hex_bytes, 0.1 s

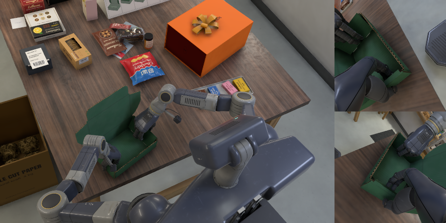R 47 1456 886, -1 99 13, -74 7 -66, 28, tips 15 30 125, 24 73 126, 6 73 125, -10 41 66, -22 39 60. L -103 1481 727, -27 95 -15, -74 -30 -60, 4, tips 16 -33 124, 22 -52 122, 7 -53 121, -10 -43 56, -22 -42 51. Base. Camera 1496, 8 82 57, 100 -10 0

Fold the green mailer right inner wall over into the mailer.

800800800800800800DF380082F7F48017EA7FA8017EC7FA7FA7FE7EA7FA8007F1800800800800800800FFF800800800800800800800800800800800800800800800800800800
